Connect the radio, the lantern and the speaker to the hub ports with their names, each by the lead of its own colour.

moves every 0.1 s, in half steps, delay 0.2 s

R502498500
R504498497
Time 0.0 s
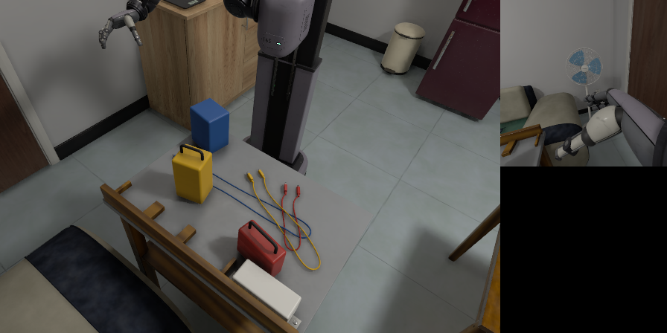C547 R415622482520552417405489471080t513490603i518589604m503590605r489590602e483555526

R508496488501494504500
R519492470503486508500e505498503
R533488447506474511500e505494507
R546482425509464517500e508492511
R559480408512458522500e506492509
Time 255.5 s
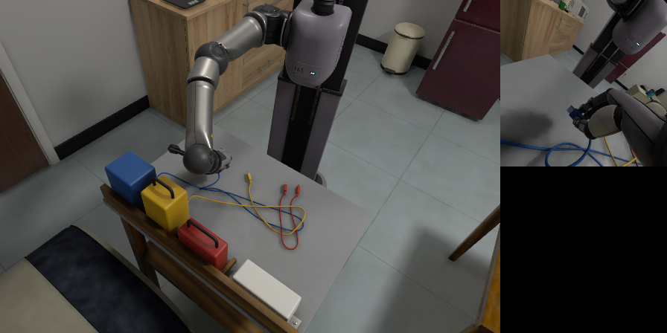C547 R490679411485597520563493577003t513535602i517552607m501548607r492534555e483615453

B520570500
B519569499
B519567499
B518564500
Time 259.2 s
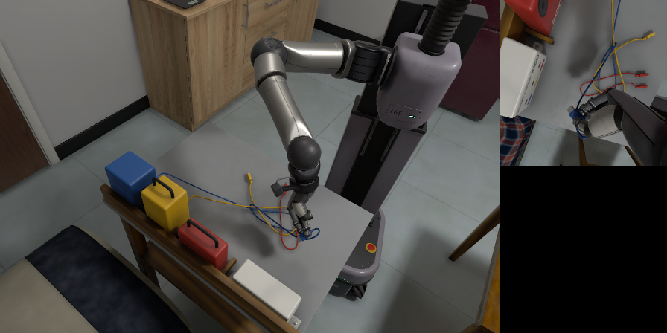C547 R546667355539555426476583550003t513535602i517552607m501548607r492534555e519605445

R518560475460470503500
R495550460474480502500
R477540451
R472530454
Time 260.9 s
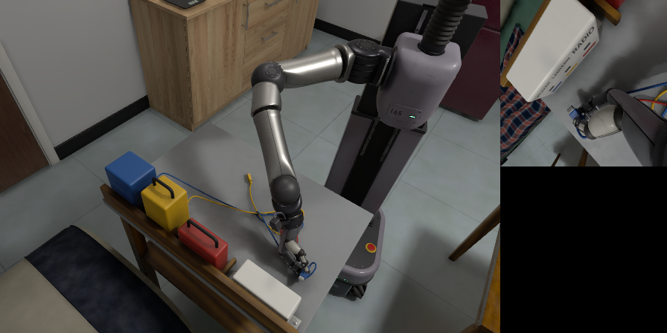C547 R546685340561533427461592509003t513535602i517552607m501548607r492534555e521618439

R478498469502500502500
R481498473
hold
hold
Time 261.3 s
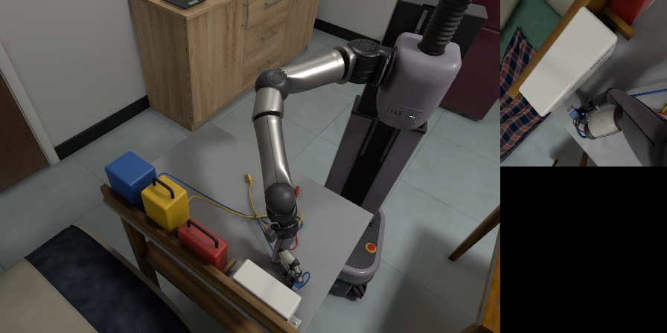C547 R542684334560536429458590511003t513535602i517552607m501548607r492534555e524619433

R500498498
hold
R502498500
hold
hold
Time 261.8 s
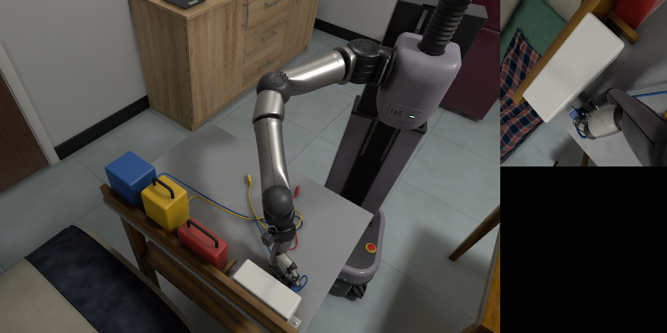C547 R540685332560537429458590511003t513535602i517552607m501548607r492534555e525620431

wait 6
R500498498498500502500
R497496496
R497496494
hold
R499498496
R499498496
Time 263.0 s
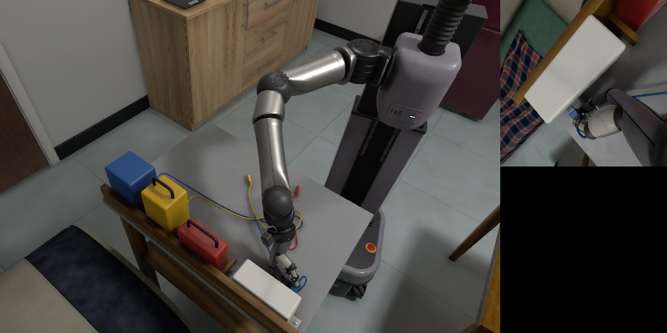C547 R540684332559537428458590511003t513535602i517552607m501548607r492534555e525620431

R499498494
R499498494
hold
hold
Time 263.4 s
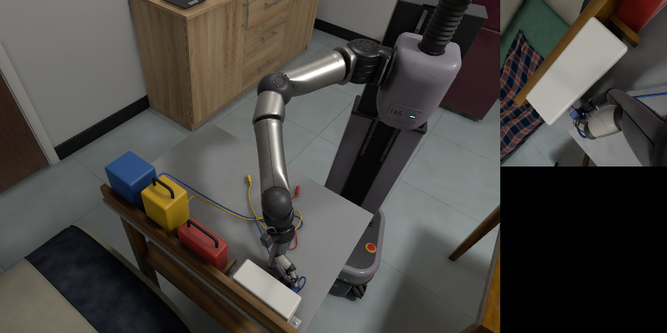C547 R539684331560537429458590511002t513535602i516552607m501548607r492534555e525620430

hold
R500500498498502498500
R500500498495504497500
R500500498493506495500
R499500496493506495500
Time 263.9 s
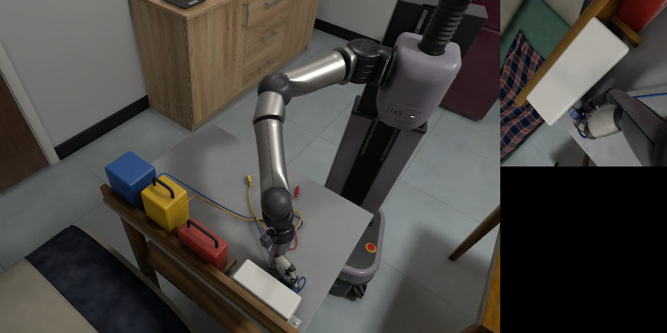C547 R539684331560537428458590511002t513535602i516552607m501548607r492534555e525620430

hold
R499498496496504499500
R499498494
R499498494498504500500
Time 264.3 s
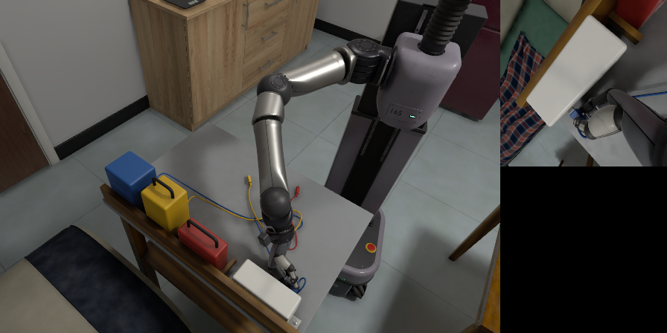C547 R539685331558533426461591509002t513535602i516552607m501548607r492534555e525621431

hold
hold
hold
R499496494498500498500
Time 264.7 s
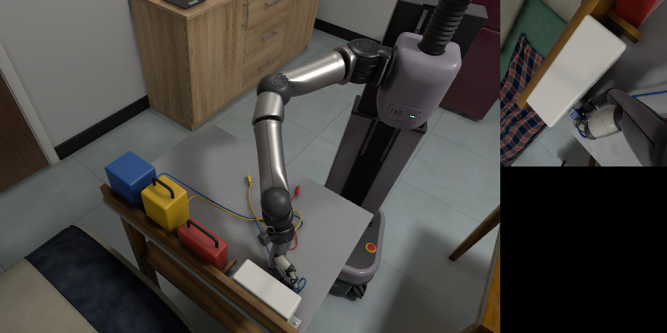C547 R539685330557532424461592509002t512535602i516552607m501549607r492534555e525621431

hold
R497498494497502496500
hold
R497498494500502502500
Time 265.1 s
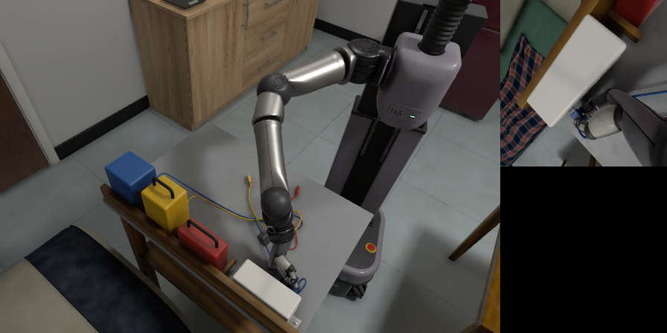C547 R539685330558531424462592509002t512535602i516552607m501549607r492534555e525621431

R497496492501502506500
hold
R499496492501502504500
hold
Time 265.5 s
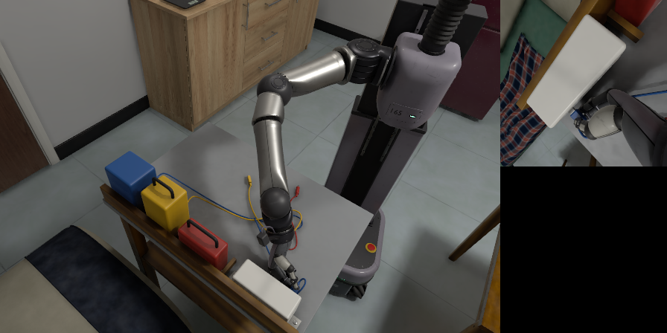C547 R539685330557532424462592509003t511535602i516552607m501549608r492534555e525621431

R497496492
R497496492498500498500
hold
hold
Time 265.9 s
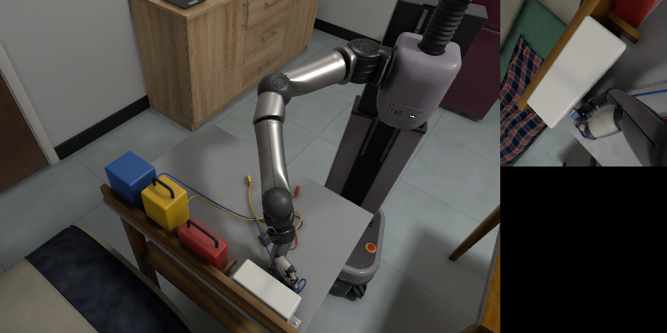C547 R539685330556533424460591510003t511535601i516552607m501549608r492534555e525620430

hold
hold
R497498494498500500500
R497498494496498499500
R495498495495498497500
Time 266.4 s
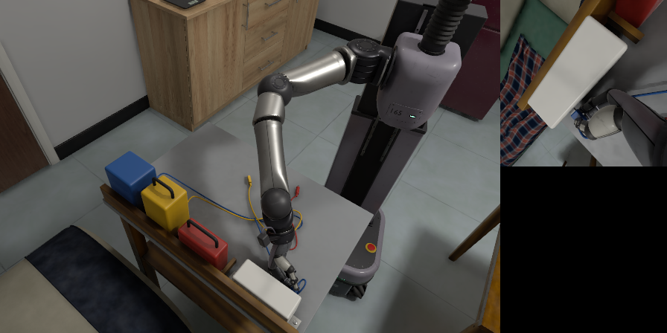C547 R539685330557532424461592510003t511535601i516552607m501549608r492534555e525621430

hold
hold
R495496493
R495496493498500500500
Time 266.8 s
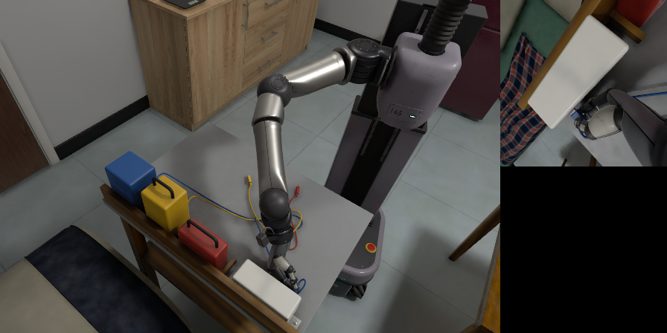C547 R539685330558530424463592508003t511535601i516552607m501549608r492534555e525622431

R494496491
hold
hold
hold
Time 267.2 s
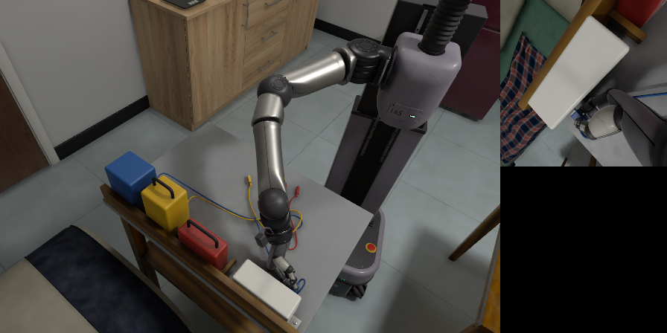C547 R539685330558530424463592508003t510535601i516552607m501549608r492534555e525622431

hold
R497496492
R496496490
R494496491498502500500
R494496491
hold
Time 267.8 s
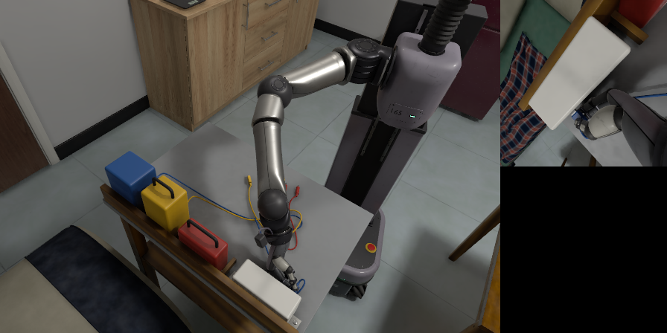C547 R538685329558530425463592508003t510536601i516552607m501549608r492534555e525622431

hold
R499498496
hold
hold
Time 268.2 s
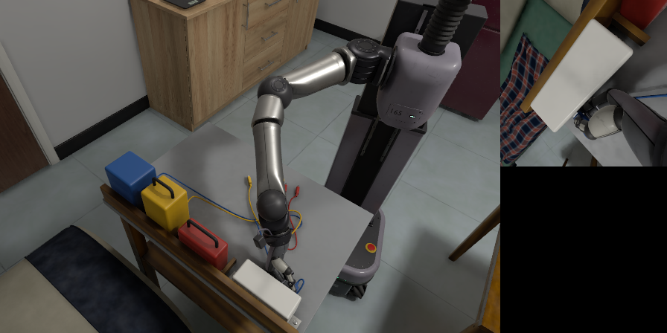C547 R538685329558529424463593508002t512536601i516552607m501550608r492534555e525623430

hold
R502496498
R502496502
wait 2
R502498500
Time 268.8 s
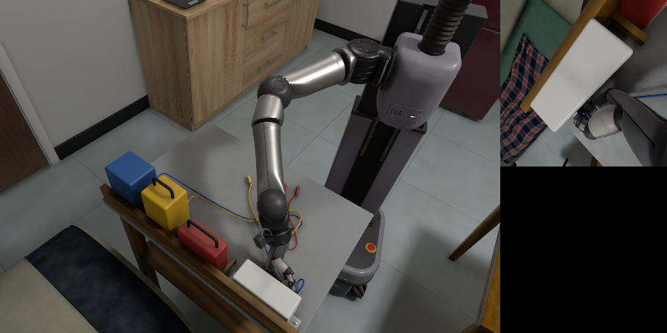C547 R538685329558529424463593507002t512536601i516553607m501549608r492534555e525623430

hold
hold
Rt498487501i500507500m499509500
Rt497480501m501508499
Rt497479501i500507500m501508499
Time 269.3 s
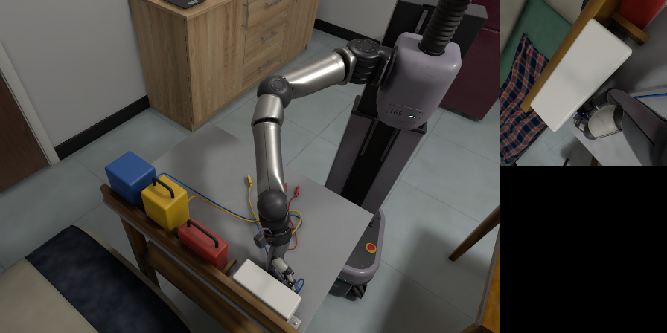C547 R538685329558529424463593507003t513536601i516553607m501550608r492534555e525622431

Rt499491500i500508500m500506500
Rt500502500i501507500m499502501
Rt501507500i501504500m499500501
Ri501500501
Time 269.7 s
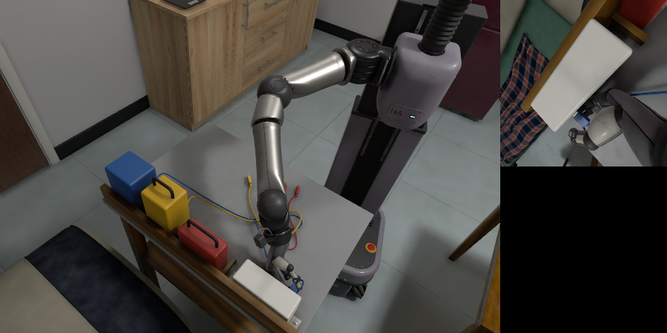C547 R538684329558529424463593507030t510517602i516561607m501559607r492534555e525622431

Ri501493500m500499500
Rt500502500i501493500m500499500
Ri501493500
Ri500493500
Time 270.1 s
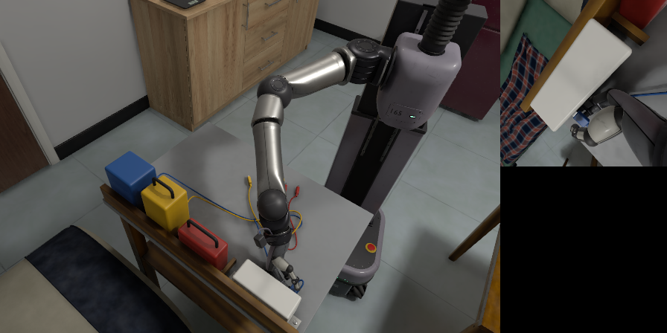C547 R538685329558529424463593507022t511524602i517558607m501559608r492534555e525622431

Ri499496500
Ri499500500
Ri499507500
R501496504i499507500
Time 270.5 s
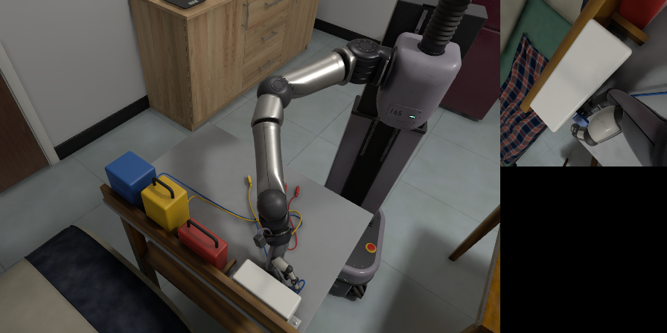C547 R538685329558529424463593508018t511524602i516554608m501558608r492534555e525622431

R496494513i500507499
R492490526i501501499
R488484537t499497501m501502499
R490472548t499495501i501500499m502502498
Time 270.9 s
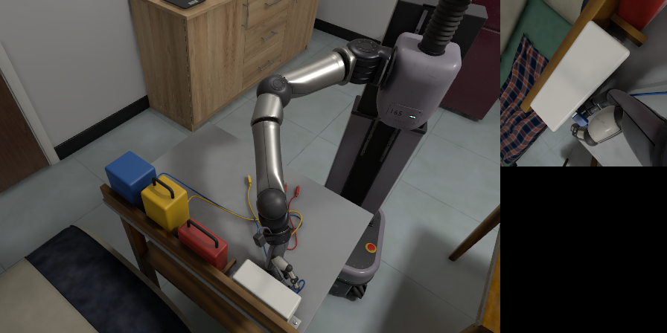C547 R537684330558529424463593507022t511525602i516561607m501558608r492534555e525622431

R494458558t499495501m502502498
R499446563t500496501i501501499m501502499
R505442562t500498501
R507452550m501501500
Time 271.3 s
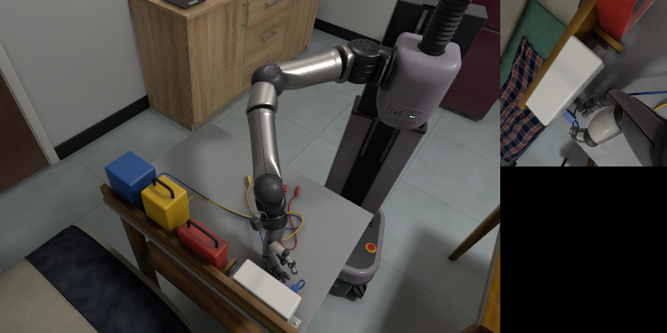C547 R535679338558529424463593507027t510520603i517560606m503560606r492534555e521619439

hold
R504486511
hold
R502498500
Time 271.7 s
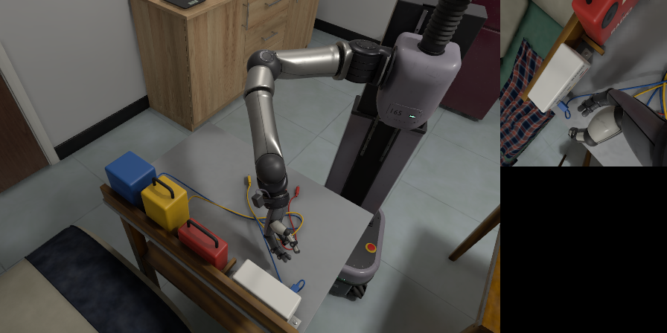C547 R536672345558529424463592507029t510519604i518561605m504561606r492534555e518615448

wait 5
R502500500
hold
hold
R502498500
hold
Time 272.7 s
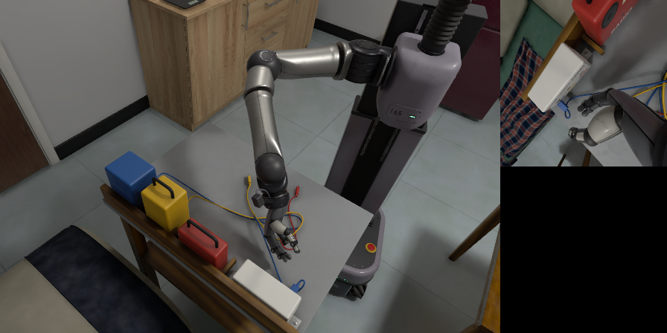C547 R536672345558529424463593507029t510519604i518561605m504561606r492534555e518614448

hold
Rt500496501i500505501m500497498
Rt501488502i498514502m500485488
Rt502479501i496522500m501477473
Rt503477498i496521497m501482465
Rt502483497i497514496m501492472
Rm501498487
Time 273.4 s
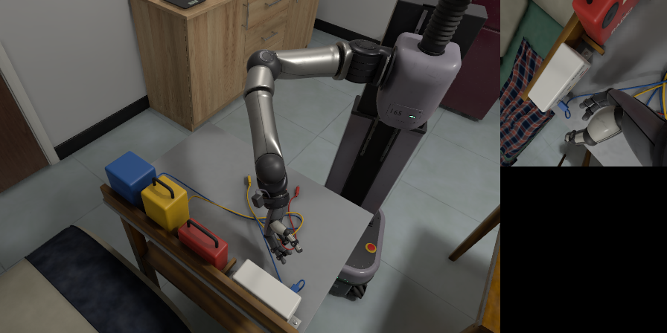C547 R536672345558529424463593507041t510506606i516575607m504545592r492534555e518614448

Rm501499495
Rm500500497
hold
Ri500503499
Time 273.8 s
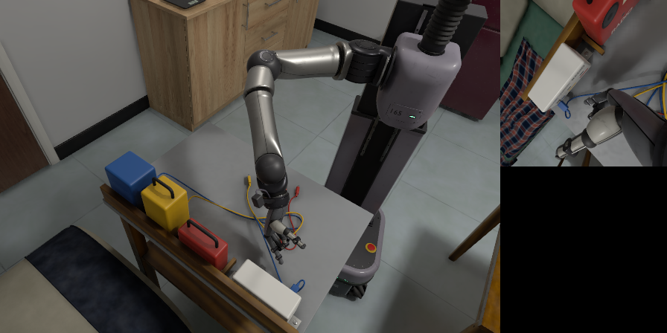C547 R536672345558529424463593507058t512490603i513586605m505536565r492534555e518614448

Rt500502501i500499500
R506500499500506510500t500514501i500490500
R512502498498516525500t501516501i500488500
R522504496495526541500t500512500i500491499
R527504493495534552500t500510500i500490500
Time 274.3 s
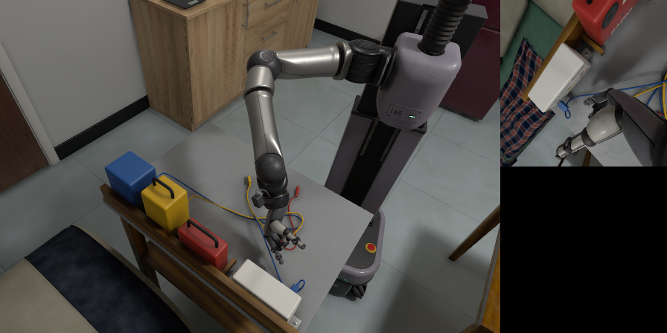C547 R536672345557530423462592508053t512494604i513582606m505537562r492534555e518614448

R529502491494538560500t500512500i500487500
R528500487495542566500t500512500i500488500
R530502485498546569500t500510500i500488500
R532502484502548571500t500509500i500495500
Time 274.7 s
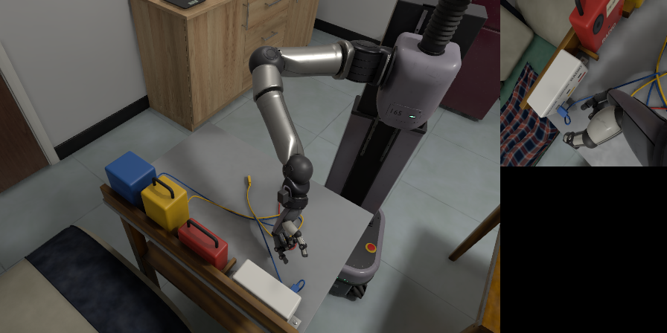C547 R539674344534541416440579515028t513510605i513567606m505537562r492534555e519610443

R532504484508548572500t500505500i500494500
R532504484517548572500t500504500
R532508484520546568500t500506498i500493498
R527512481521542559500t500501500i500499500
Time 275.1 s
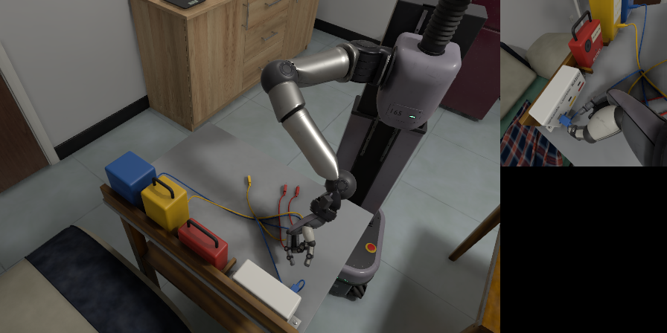C547 R542675342493548413420550534012t513522605i513557606m505537562r492534555e528610425

R519518480518534548500t500501500
R506524479514522532500
R499522482509512517500
R496516489503506508500
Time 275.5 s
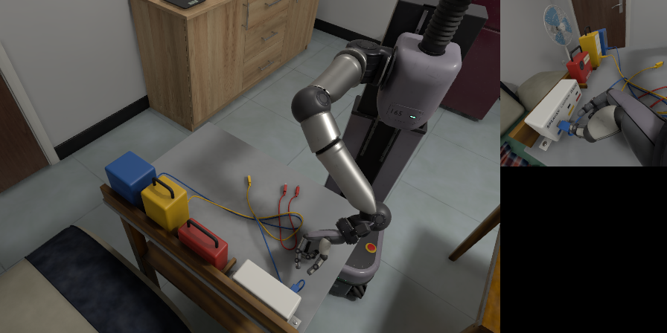C547 R545677339456548424419516557008t513524604i513553605m505537562r492534555e546615407

hold
hold
hold
R499504496502500502500
